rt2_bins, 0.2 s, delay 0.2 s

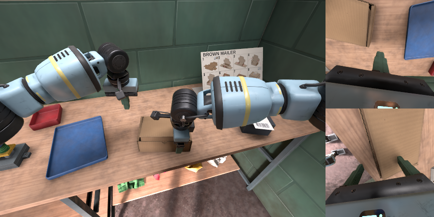R 513 -58 90, 25 0 -97, 97 1 25, 96. L 610 147 173, 14 1 -99, -2 100 0, 0. Base. Head 0 40. Camera 172 0 526, 77 0 -64, 0 -100 0

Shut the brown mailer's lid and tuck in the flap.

0 128 126 147 128 128 128 76 128 128 128 128 128 128 255 128 128 128 128 128
